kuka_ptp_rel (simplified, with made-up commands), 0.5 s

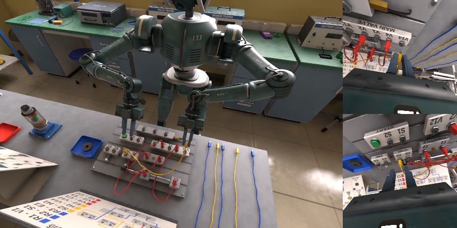R joints 72 42 -80 115 44 -82 72, 514 -146 130, 56 0 -83, 0 100 0, 25. L joints 92 35 -115 122 35 -74 104, 474 113 95, 65 0 -76, 0 100 0, 13. Torso joints 387. Base. Camera 860 143 710, -65 -17 -74, -27 96 1

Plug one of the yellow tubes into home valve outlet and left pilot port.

R: PTP_REL {A1 2.72, A2 3.92, A3 4.47, A4 18.51, A5 14.31, A6 -14.04, A7 9.62}
R: GRIP(40.4)
L: PTP_REL {A1 -0.92, A2 -0.30, A3 -0.25, A4 -1.68, A5 -0.77, A6 1.11, A7 -0.33}
L: GRIP(0.4)
